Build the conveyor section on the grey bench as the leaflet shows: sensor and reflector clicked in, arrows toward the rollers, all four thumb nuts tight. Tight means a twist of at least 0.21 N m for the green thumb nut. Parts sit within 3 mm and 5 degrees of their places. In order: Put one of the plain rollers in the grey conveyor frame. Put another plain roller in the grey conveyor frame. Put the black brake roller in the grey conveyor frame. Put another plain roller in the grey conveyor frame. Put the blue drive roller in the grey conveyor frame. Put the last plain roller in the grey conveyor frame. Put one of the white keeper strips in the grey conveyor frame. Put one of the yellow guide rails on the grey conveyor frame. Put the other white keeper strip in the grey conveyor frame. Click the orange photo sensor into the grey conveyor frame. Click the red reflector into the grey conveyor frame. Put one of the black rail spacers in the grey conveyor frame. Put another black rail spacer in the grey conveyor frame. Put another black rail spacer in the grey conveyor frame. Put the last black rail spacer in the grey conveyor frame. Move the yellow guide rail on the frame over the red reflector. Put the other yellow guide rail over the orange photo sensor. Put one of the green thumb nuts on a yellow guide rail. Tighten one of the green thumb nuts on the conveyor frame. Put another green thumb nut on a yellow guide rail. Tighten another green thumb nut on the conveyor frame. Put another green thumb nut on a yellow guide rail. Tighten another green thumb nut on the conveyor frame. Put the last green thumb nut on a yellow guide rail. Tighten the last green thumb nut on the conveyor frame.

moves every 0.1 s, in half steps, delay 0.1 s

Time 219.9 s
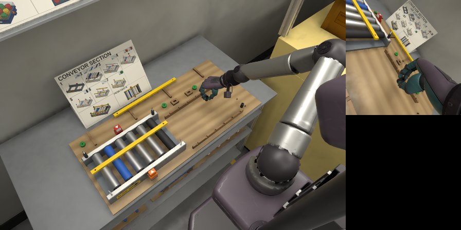C556 R538744437495600502406494535006t515536624i524556625m506557625r490543556l478542551e616632390

R430476375500476500500
R430476375500476500500
R430476374498474499500
R430476374498474499500
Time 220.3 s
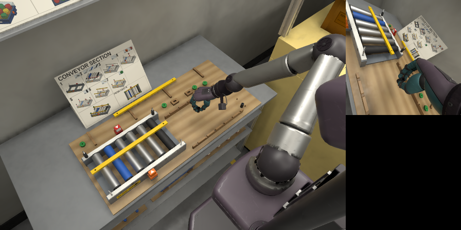C556 R526740417494600502403494522006t515536624i524556625m506557625r490543556l478542551e613627388

R430478374500470500500
R430482375500466500500
R434486384500460500500
R443490395500458500500
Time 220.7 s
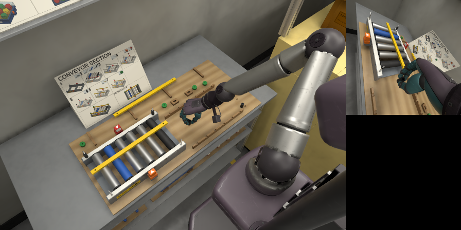C556 R515737398494600501400494505006t515536624i524556625m506557625r490543556l478542551e605622388

R456498418499464502500
R469504442499474502500
R485510467
R494514484
